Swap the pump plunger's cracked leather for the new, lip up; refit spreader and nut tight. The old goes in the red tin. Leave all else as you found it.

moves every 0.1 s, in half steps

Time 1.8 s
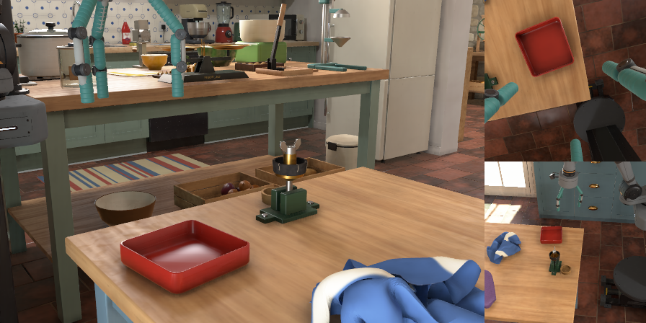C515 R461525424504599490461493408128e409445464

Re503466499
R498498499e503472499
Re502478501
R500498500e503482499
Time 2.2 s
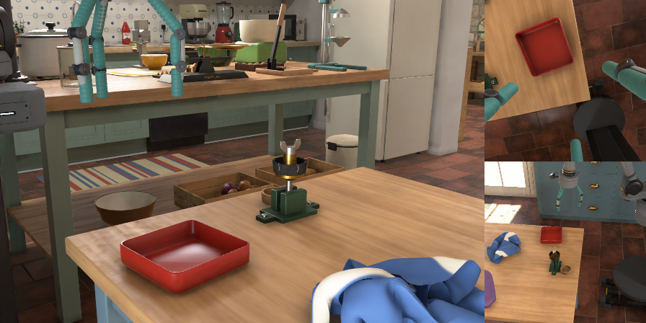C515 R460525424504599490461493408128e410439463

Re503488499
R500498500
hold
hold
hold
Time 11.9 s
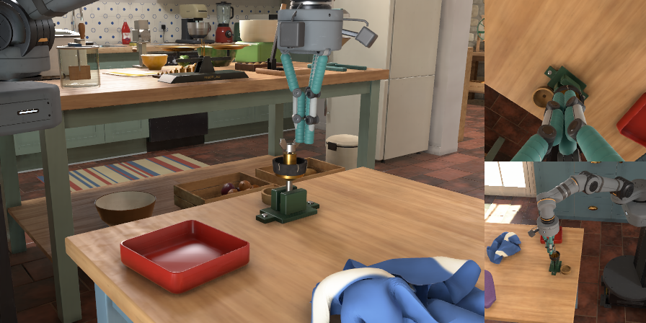C515 R526545461500600499548499412002e468470469

R456498539
R444498512
R442498487
R460500466e472476470
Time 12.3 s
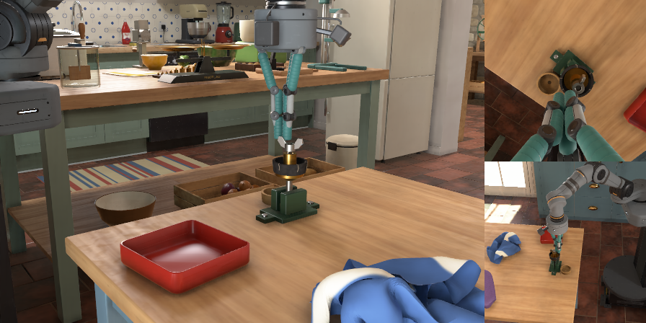C515 R517545465502600500548499412002e459457470

R476500456
R494500460
R503500469
R509500480
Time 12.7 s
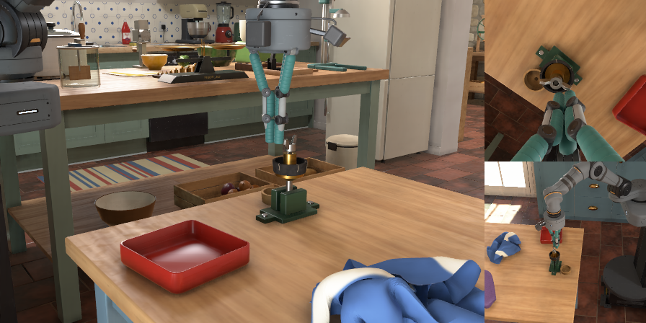C515 R514545457500600500548500412002e458457464

R513500482
hold
R503502497
hold
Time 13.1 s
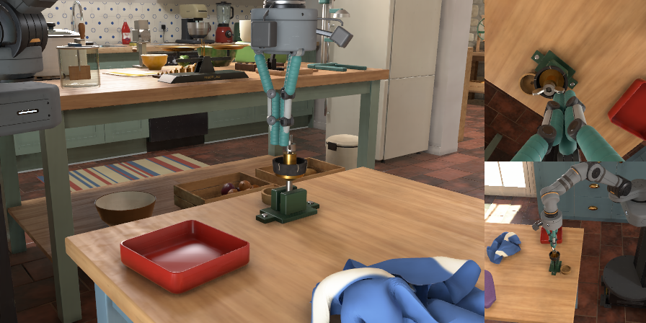C515 R516545454500600500548500412002e459459463

hold
R499486497
R499474497500500500531
R507476508500506500500
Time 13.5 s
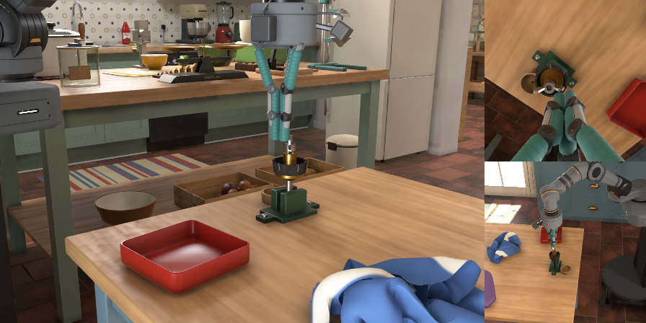C515 R516542454500600500548500412002e458458463

R517488521500510500500
R521498525500512500500
R517502521500514500500
R510504511500514500500
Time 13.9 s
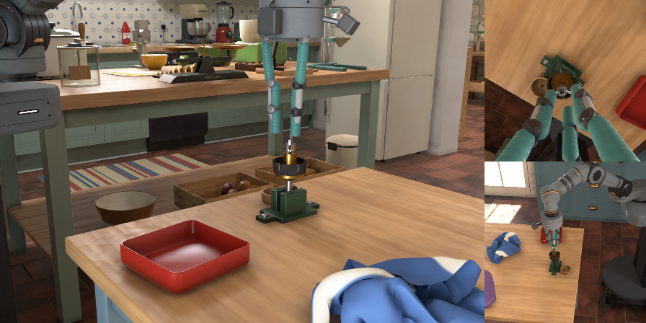C515 R519541459500600500539500408031e461461466

R507508508500512500500
R505520504
R502530501500502500500
R501528498
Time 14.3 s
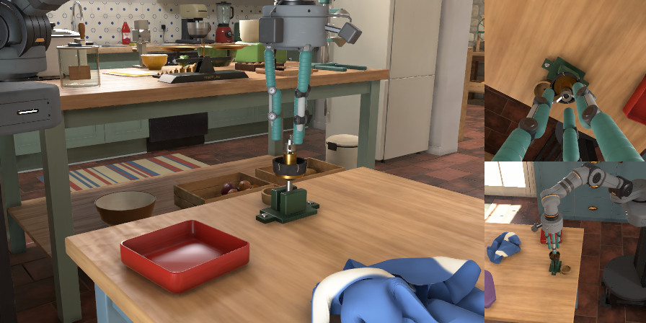C515 R520545460500600500534500406033e463463467

R500520500500500500479
hold
hold
hold
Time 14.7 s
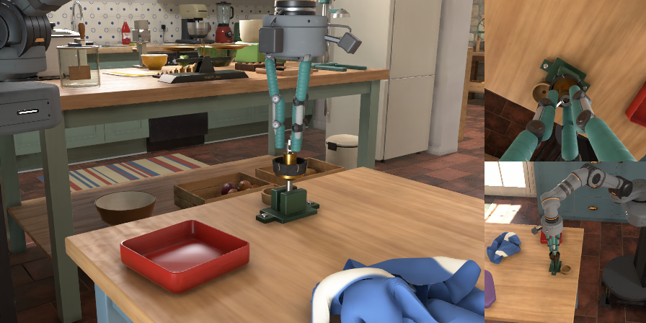C515 R520547460500600500534500406019e463463467

hold
hold
R501496498500500500492
R501492498500500500504
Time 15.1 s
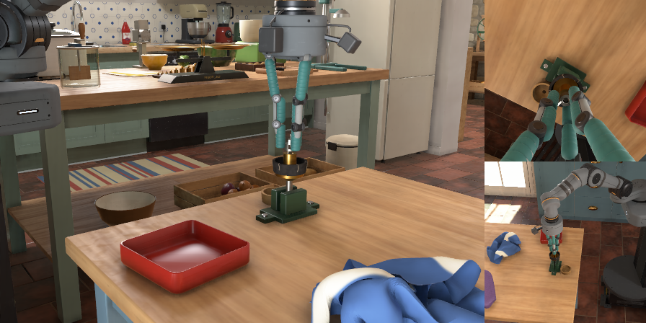C515 R520547460500600500534500406018e463463467

R501490498
R500488500
R500488500
R500490500
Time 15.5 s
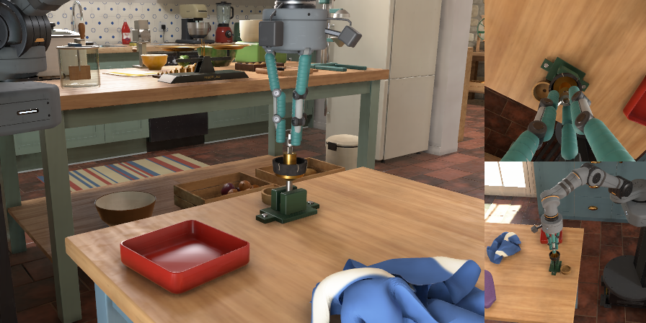C515 R520545460500600500534500406018e463463467

R500492500
R500494500
R500498500
hold
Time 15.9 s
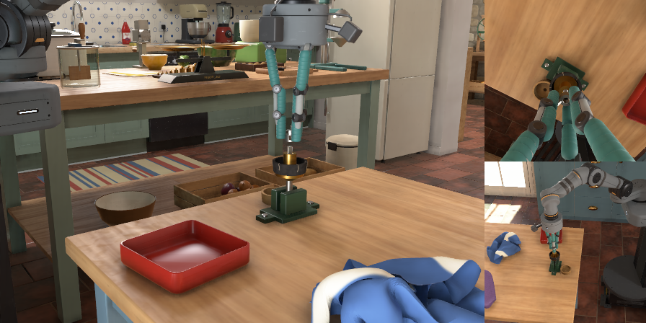C515 R520544460500600500534500406018e463463467

hold
R479500484500488500500
R454498466500474500500
R429496448501468498500
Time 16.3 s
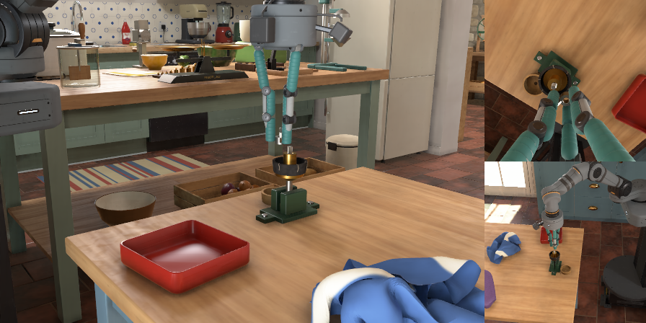C515 R514544455500600499546499411018e459458465

R417500437500468500500
R418522438501468503500
R429552448501468503500
R454582466501470503500
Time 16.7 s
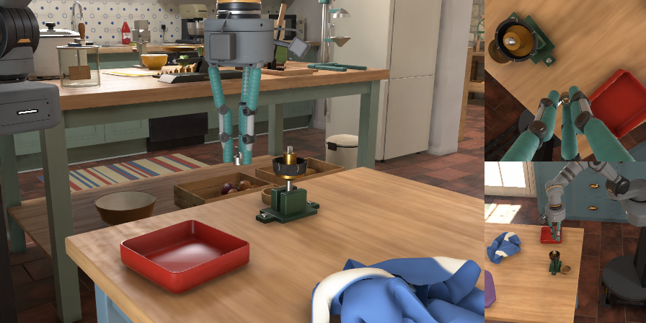C515 R498551443500600500566500425018e448450456

R477598483499470502500
R492598494500468500500
R498584499501470498500
R498562499499482497500
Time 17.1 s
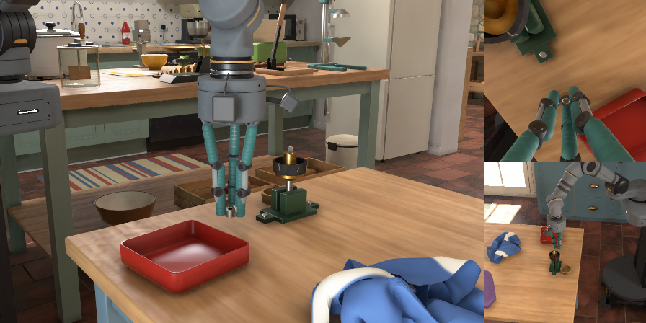C515 R496571441499600500581501441018e453457452

R500542500
R502524501
R502512501500500500511
hold
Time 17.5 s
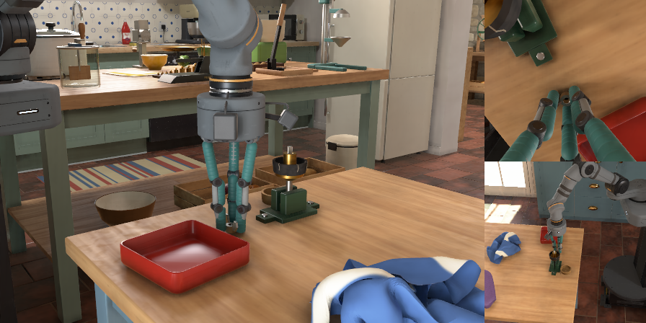C515 R496576441500600500581500442021e456460452

R500500500
hold
hold
hold
R500482500
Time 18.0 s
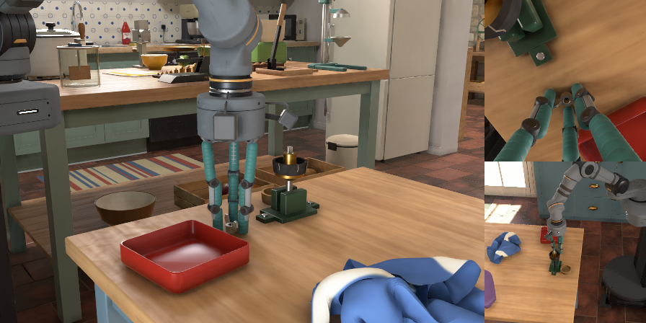C515 R496575441500600500581500442029e456460452

R500460500500500500509
R500436500
R500420500500498500500
R503410503502486501500
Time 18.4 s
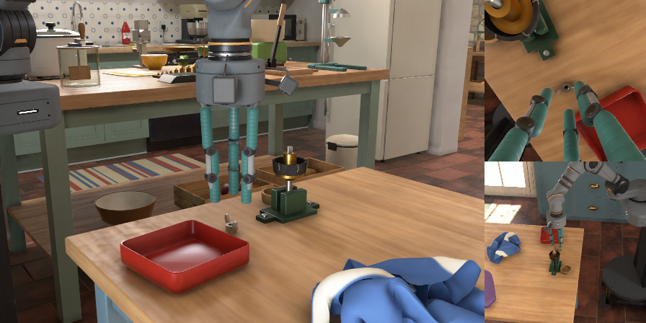C515 R496560441501600500582499443038e450453453

R507408508501474503500
R525416518499468502500
R542430533499466502500
R560458547501466503500
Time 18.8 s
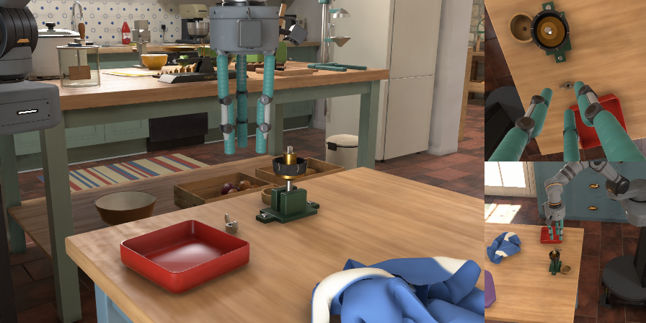C515 R503543446500600500593500464038e447449457

R572484555502466501500
R573504556500466500500
R568516553500468500500
R550530541500480500500
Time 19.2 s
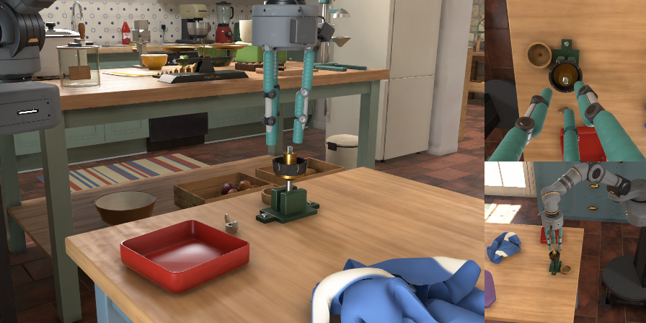C515 R516544456499600500599501485038e459459463

R531540523
R514538509
R504528502501500498475
R500514500
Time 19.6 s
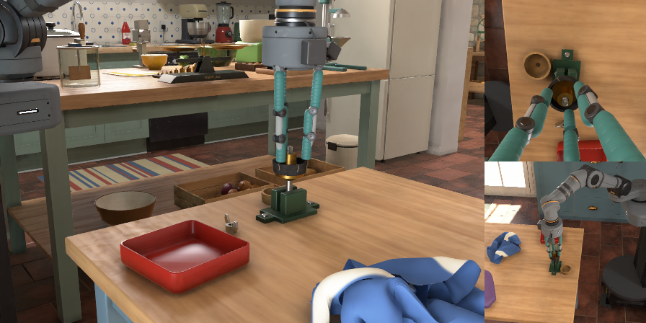C515 R520552459499600500599501488036e464465465

hold
R502498501
hold
hold
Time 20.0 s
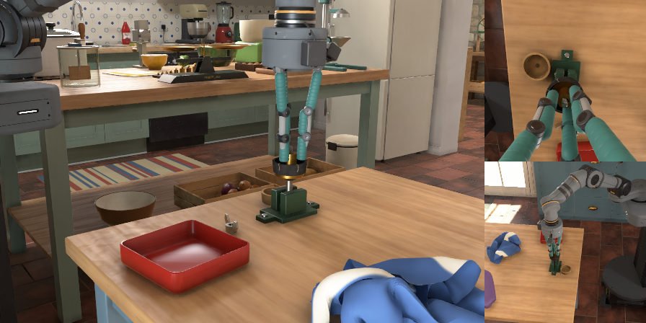C515 R520552460499600500599501488021e464465465

hold
R500500500499500497492
hold
R500500500500500500500
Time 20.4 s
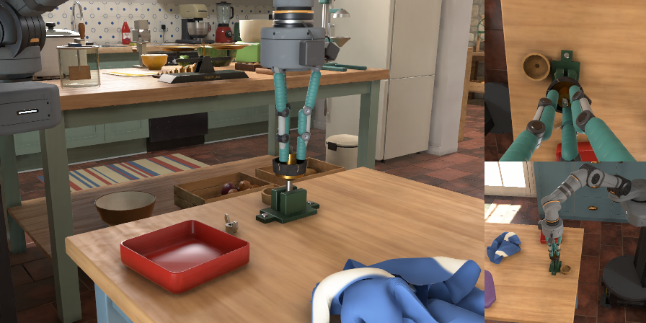C515 R520552460500600500599499488020e463464465

hold
hold
R500486500
R500470500
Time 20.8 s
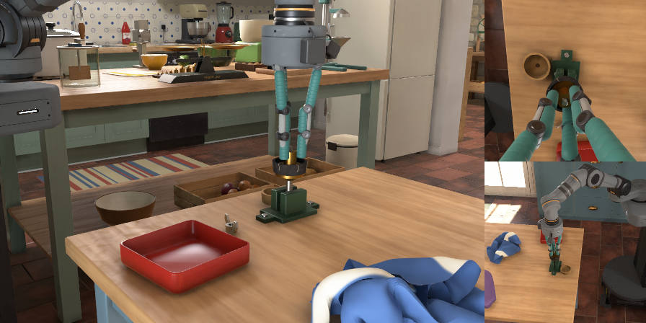C515 R520550460500600500599500488020e463464465

R500458500
R500454500
R500456500
R500464500
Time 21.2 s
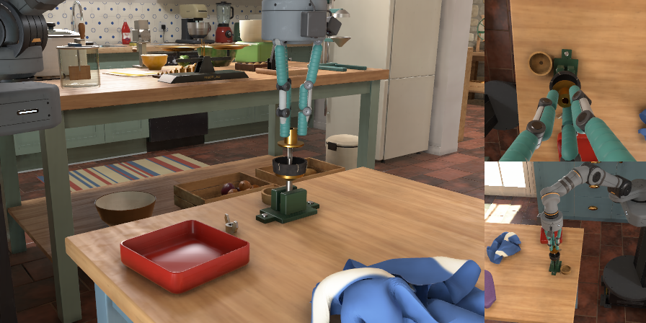C515 R520541460500600500599500488020e462462466

R500480500
hold
hold
hold
hold
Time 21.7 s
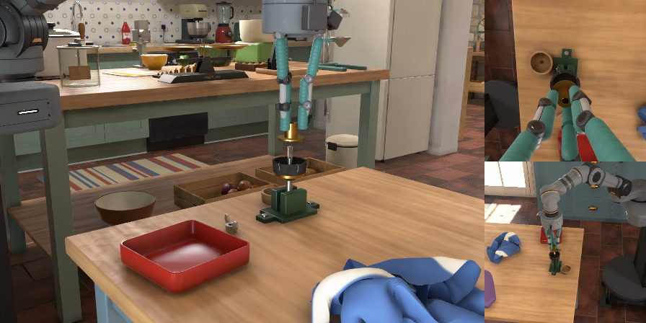C515 R520539460500600500599500488020e462462466

R498498475
R497498446
R496500414
R495506401
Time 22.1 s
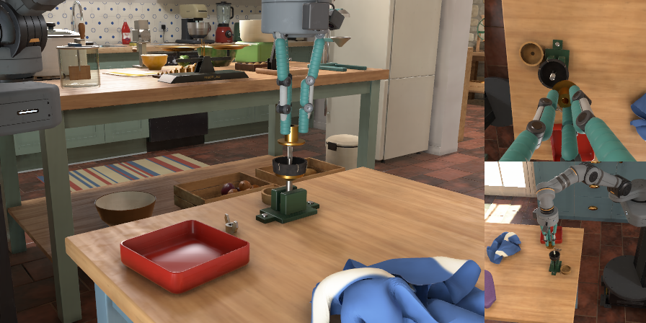C515 R520539449500600500599500488020e462464460

R495532410
R498564428
R500588456
R500598480
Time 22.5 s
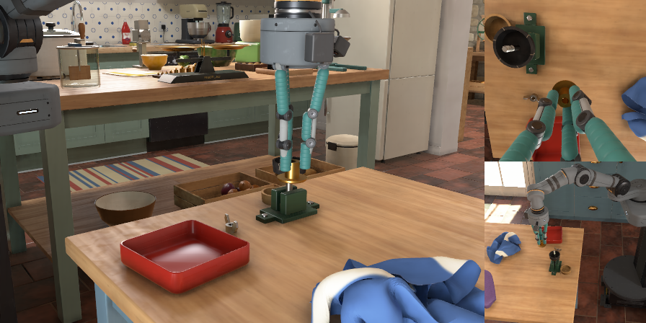C515 R519551433499600500599501488020e463470450

R500592496
R500578500
R500556500
R501540503
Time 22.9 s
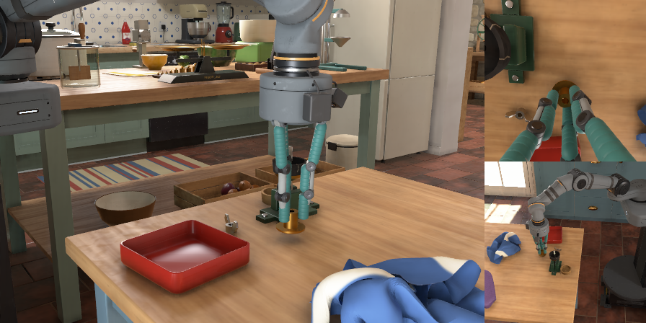C515 R518567433499600500599501488020e465476449

R501522503
R499512502500500500511
hold
hold
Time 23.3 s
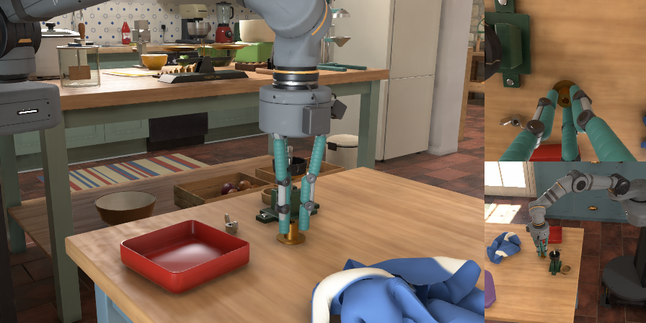C515 R519572433500600500599500488024e466477449

hold
hold
hold
R500482500
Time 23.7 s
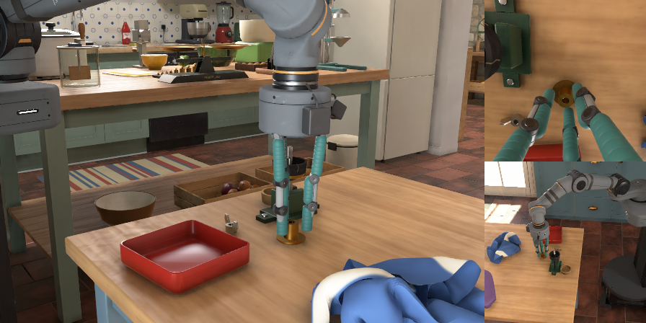C515 R519572433500600500599500488031e466477449

R502464501500500500540
R502440501
R499424502500498500500
R499412506500486500500
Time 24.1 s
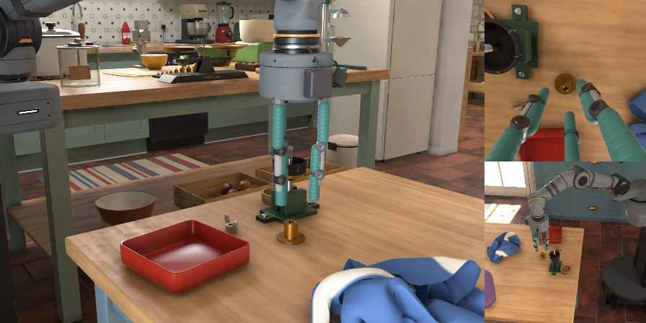C515 R519557433500600500599500489050e464472450

R499414517500474500500
R503426541500468500500
R504444563499466502500
R503472583499466502500
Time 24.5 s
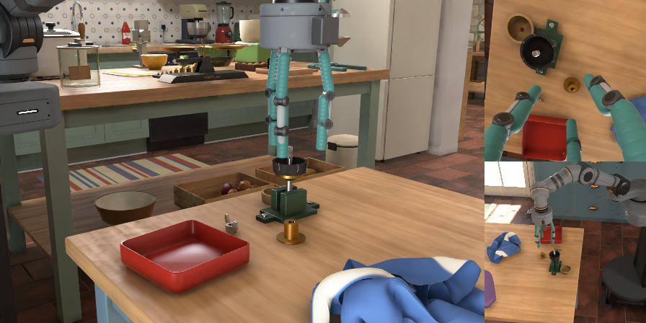C515 R519543443501600499599499513071e462465455

R503496589501466503500
R503518580501466503500
R503538565500470500500
R502550538500482500500
